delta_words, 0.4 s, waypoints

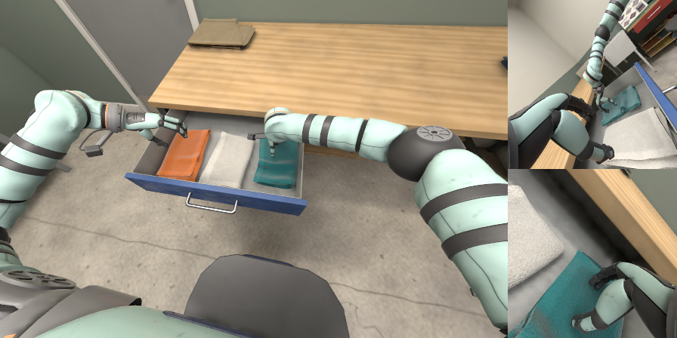R 48 533 385, -4 98 -18, 19 19 96, 54, tips 12 7 104, 17 73 106, 3 74 106. L -241 359 301, 33 94 9, -91 34 -25, 53, tips 13 -6 105, 18 -72 105, 4 -72 105. Base. Head 12 46. Camera 1231, -5 87 48, 100 5 0

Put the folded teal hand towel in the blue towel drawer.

R left 7 up 18 near 11 tipaway 2 tipright 1 close 1t500500500i500499500m500498500 L right 0 open 1t500500500i500500500m500500500 B500500500
